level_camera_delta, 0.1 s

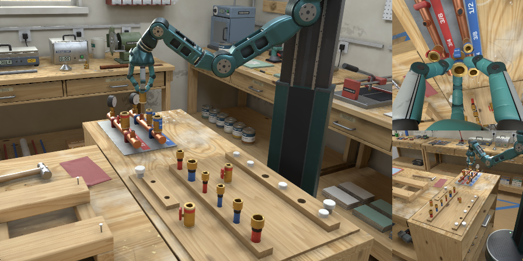R -197 394 1412, -2 100 0, 95 1 -30, 19, tips 0 -15 152, 17 10 152, -16 9 151. Base. Camera 594, 1 37 93, 100 -3 0

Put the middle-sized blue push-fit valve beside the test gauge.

R489512550500511499512t501533477i458474461m538479467 B500500500
